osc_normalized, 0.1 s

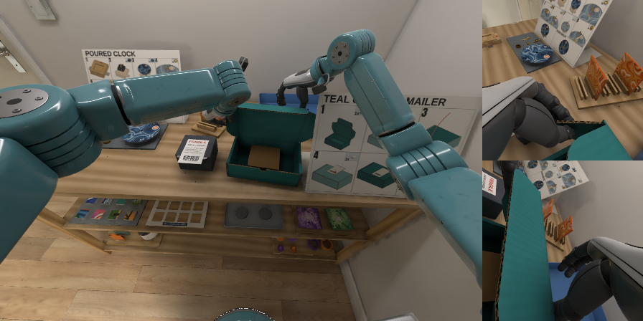R 665 -244 186, 12 -7 -99, 84 53 6, 54, tips 15 13 124, 21 81 125, 4 81 125. L 661 -38 164, 45 -45 -77, -39 -88 27, 1, tips 12 -37 124, 21 -48 124, 5 -57 126. Base. Camera 180 -12 484, 68 -10 -73, -14 -99 0

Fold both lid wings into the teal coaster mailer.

[-0.002, 0.007, 0.000, 0.000, 0.000, 0.000, -0.14, 0.000, 0.000, 0.000, 0.000, 0.000, 0.000, 0.000, 0.000, 0.000, 0.000, -0.014, 0.000, -0.059, 0.007, 0.047, 1.00, 0.000, 0.000, 0.000, 0.000, 0.000, 0.000, 0.000, 0.000, 0.000, 0.000, 0.000, 0.000]
